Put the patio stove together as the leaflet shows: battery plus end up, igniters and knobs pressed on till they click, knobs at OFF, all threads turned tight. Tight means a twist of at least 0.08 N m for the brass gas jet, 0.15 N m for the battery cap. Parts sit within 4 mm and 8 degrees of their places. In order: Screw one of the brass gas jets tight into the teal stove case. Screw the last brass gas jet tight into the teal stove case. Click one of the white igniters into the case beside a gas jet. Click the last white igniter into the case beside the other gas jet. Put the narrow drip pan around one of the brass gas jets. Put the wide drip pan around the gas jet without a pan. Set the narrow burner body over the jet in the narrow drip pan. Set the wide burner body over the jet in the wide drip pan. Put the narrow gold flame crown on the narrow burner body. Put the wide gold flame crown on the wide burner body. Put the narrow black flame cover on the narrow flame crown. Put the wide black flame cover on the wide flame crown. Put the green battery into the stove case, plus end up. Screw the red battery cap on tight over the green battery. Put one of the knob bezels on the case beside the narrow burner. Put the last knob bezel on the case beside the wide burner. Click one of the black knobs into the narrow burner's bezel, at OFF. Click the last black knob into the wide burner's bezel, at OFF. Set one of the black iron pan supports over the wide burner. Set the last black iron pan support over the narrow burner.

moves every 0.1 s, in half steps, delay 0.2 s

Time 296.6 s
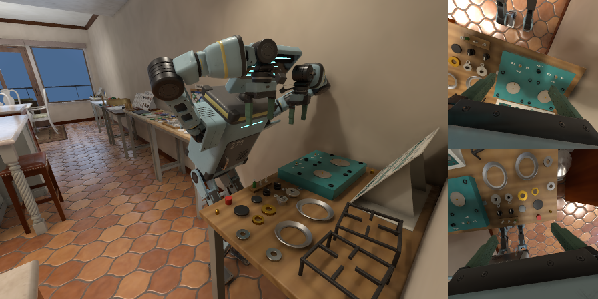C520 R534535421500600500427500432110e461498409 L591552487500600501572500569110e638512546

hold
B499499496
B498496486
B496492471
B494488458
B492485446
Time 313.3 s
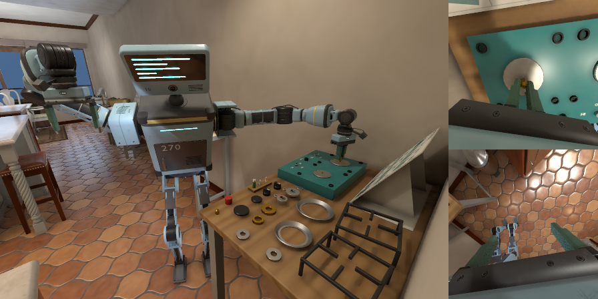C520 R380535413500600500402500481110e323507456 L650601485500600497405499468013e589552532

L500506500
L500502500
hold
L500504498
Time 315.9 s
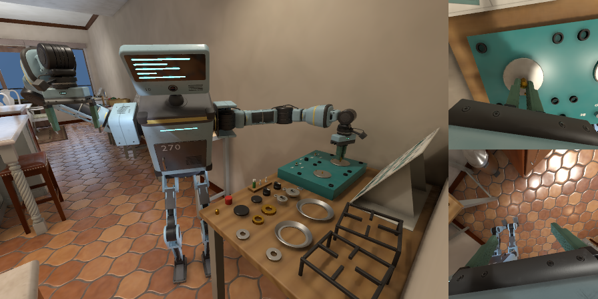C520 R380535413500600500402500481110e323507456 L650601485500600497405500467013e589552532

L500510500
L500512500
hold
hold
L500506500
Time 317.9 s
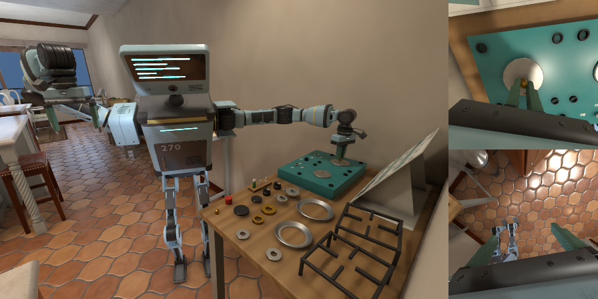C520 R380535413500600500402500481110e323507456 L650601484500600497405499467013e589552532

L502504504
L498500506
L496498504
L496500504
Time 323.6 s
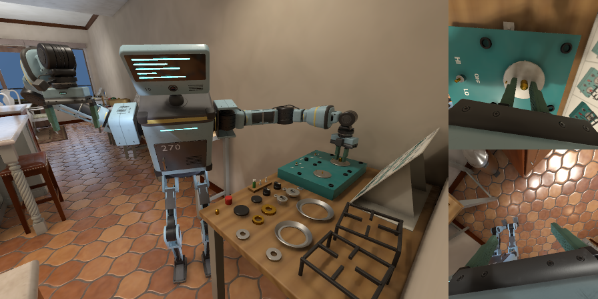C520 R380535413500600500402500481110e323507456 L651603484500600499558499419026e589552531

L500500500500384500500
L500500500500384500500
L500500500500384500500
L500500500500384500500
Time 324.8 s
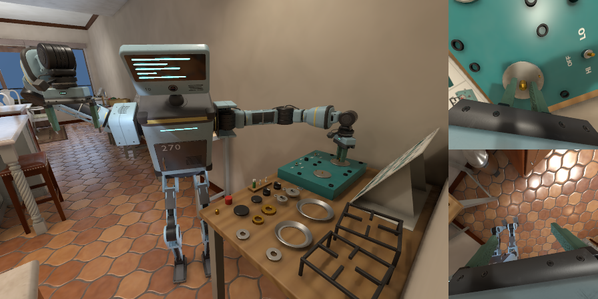C520 R380535413500600500402500481110e323507456 L651603484500600499490501599026e589552531

L500500500500384500500
L500500498500384500500
L500500500500384500500
L500500500500384500500
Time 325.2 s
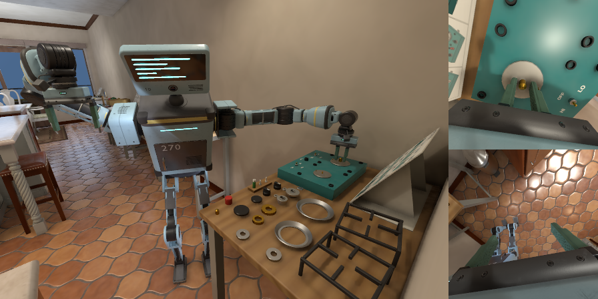C520 R380535413500600500402500481110e323507456 L651603484500600499417500555026e589552530

L500500500500384500500
L500500500500390500500
L500500500500424500500
L500500500500460500473
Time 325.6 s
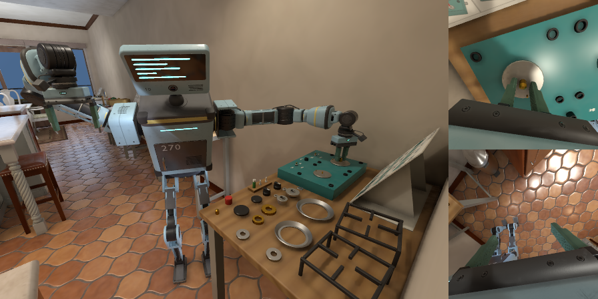C520 R380535413500600500402500481110e323507456 L651603484499600499404499472026e589552530

L500500500500484500500
hold
L500500500500500500500
hold
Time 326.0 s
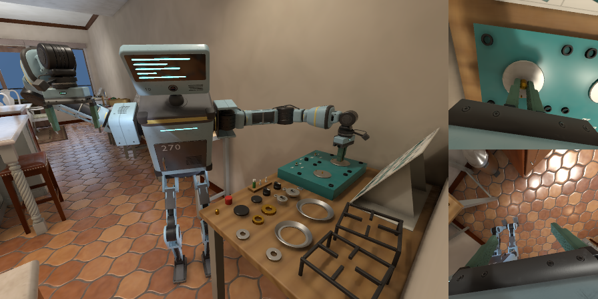C520 R380535413500600500402500481110e323507456 L651603484499600499416499446014e589552530

hold
L500500500500548500500
L500500500500596500500
L500500500498612500500
L498500500498612500500
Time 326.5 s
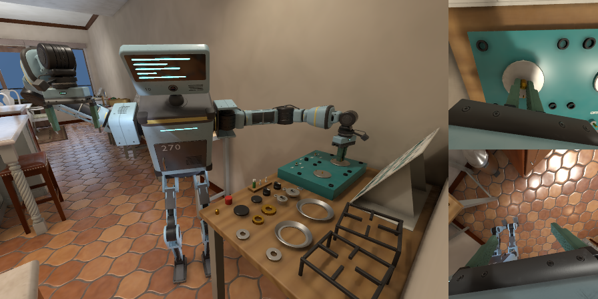C520 R380535413500600500402500481110e323507456 L651603484499600499405499468014e589552530

L498500500500612500500
L498500500500612500500
L496500500500614500500
L496500500500614500500
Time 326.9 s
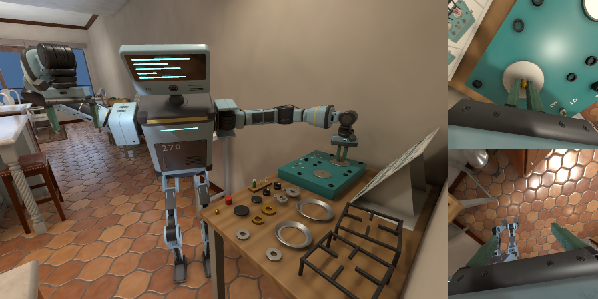C520 R381535413500600500402500481110e323507456 L651603484500600499413500550014e589551530

L496500500500614502500
L496500500500612502500
L496500500500614500500
L496500502500614500500
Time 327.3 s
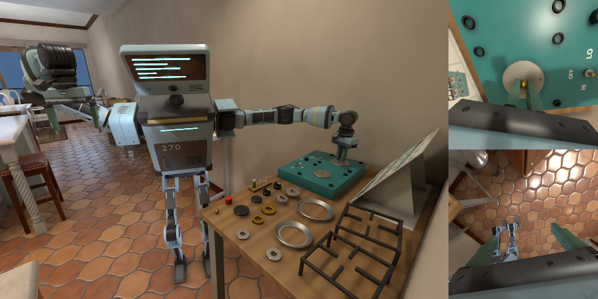C520 R381535413500600500402500481110e323507456 L651603484500600498481502598014e589551530

L496500502500612502500
L496500502502612502500
L496500502502614500500
L496500502500614500500
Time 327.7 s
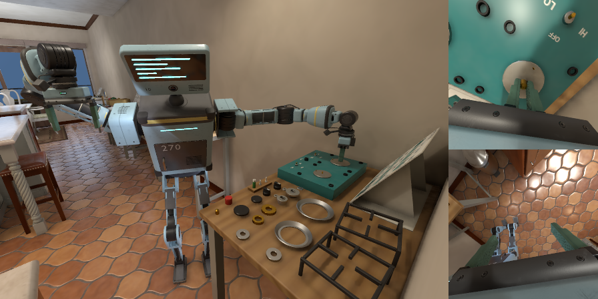C520 R381535413500600500402500481110e323507456 L651603483499600498562502579013e589551530

L496500502500612502500
L496500502500614500500
L498500504500614500500
L498500504502614502500
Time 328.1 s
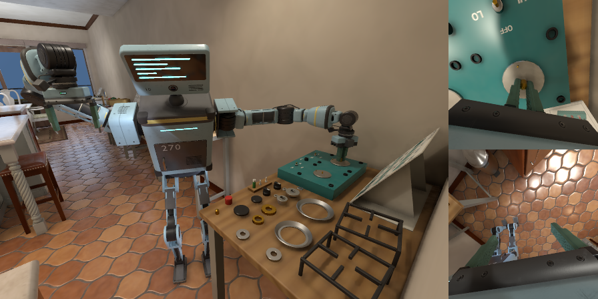C520 R381535413500600500402500481110e323507456 L651603483499600499600501505013e589551530

L498500504502612500500
L498500502500612500500
L498500502500612500500
L498500502500612500500
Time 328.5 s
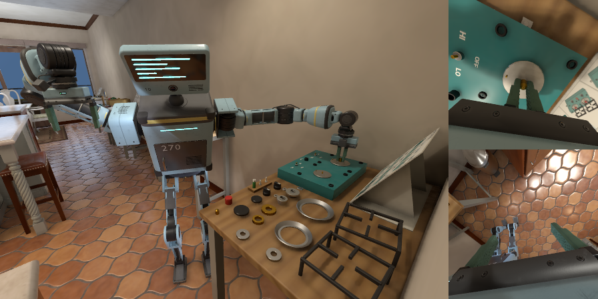C520 R380535413500600500402500481110e323507456 L651603483500600499569500428013e589551530

L500500502500612500500e502504502
L500500502500610500500
L500500502500590500500
L500500502500564500500
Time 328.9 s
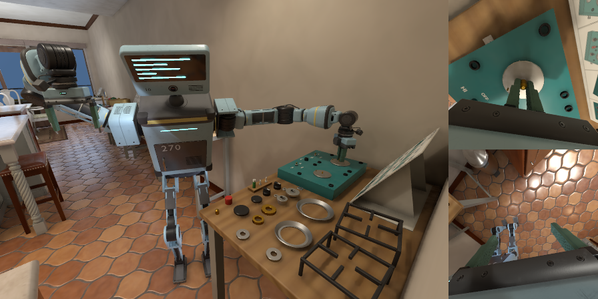C520 R380535413500600500402500481110e323507456 L651603484500600499491499400013e589551530

L500500502500534500500
hold
hold
L500500500500498500513
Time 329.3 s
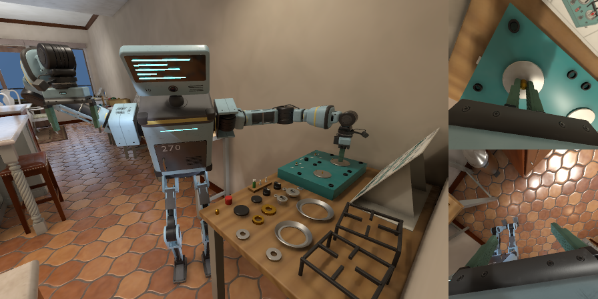C520 R380535413500600500402500481110e323507456 L651603484500600499453499412013e589551530

hold
hold
L500500502500500500500
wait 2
L498500498500492500500
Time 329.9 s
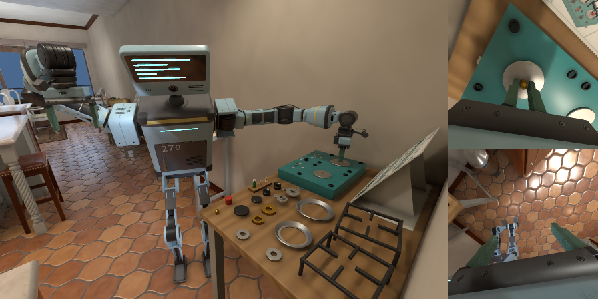C520 R380535413500600500402500481110e323507456 L651603484500600499453499412026e589551530

L498500498500452500500
L500500500500408500500
L500500500500388500500
L500500500500384500500
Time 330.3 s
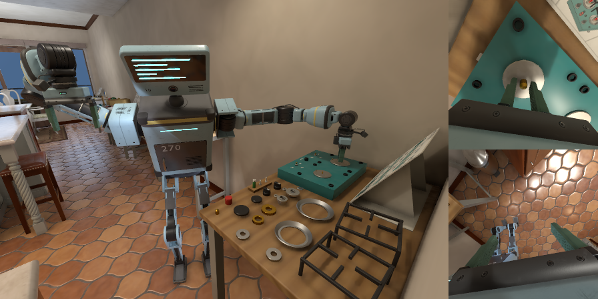C520 R380535413500600500402500481110e323507456 L650603484500600499467499406026e589551531

L500500500500384500500
L500500500500384500500
L500500500500384500500
L500500500500384500500
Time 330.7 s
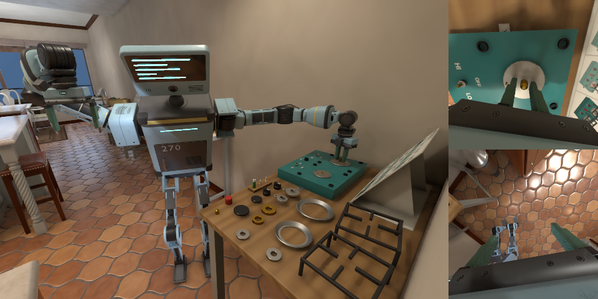C520 R380535413500600500402500481110e323507456 L651603484500600499550499414026e589551531

L500500500500384500500
L500500500500384500500
L500500500500384500500
L500500500500384500500
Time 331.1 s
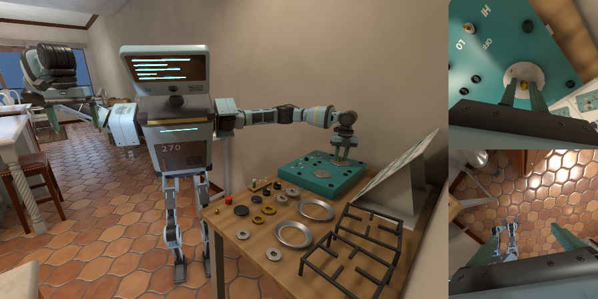C520 R380535413500600500402500481110e323507456 L651603484500600499596500473026e589551531

L500500500500384500500
L500500500500384500500
L500500500500384500500
L500500500500382500500
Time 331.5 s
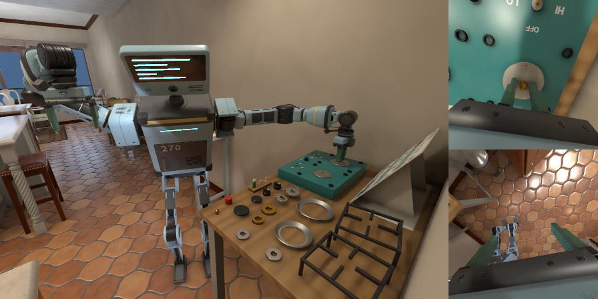C520 R380535413500600500402500481110e323507456 L651603484500600499576501565026e589551531

L500500500500384500500
L500500500500384500500
L500500500500384500500
L500500500500384500500
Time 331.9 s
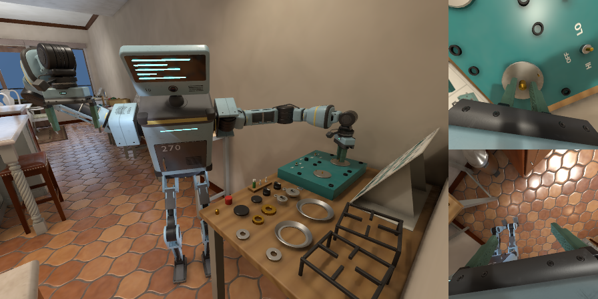C520 R380535413500600500402500481110e323507456 L651603484500600499498501600026e589550530

L500500500500384500500
L500500500500384500500
L500500500500384500500
L500500500500384500500e502506502
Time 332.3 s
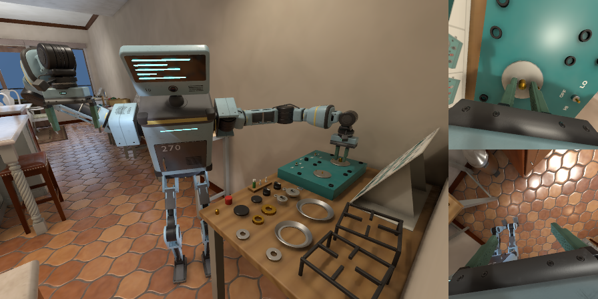C520 R380535413500600500402500481110e323507456 L651603484499600499422500562026e589550530

L500500500500384500500
L500500500500392500500
L500500500500424500500
L500500500500460500473
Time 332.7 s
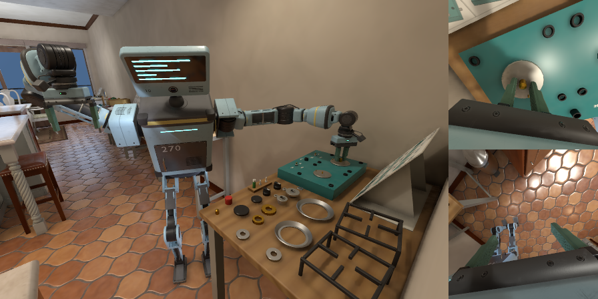C520 R380535413500600500402500481110e323508456 L651603484499600499402499479026e589551530

L500500500500484500500
hold
hold
hold
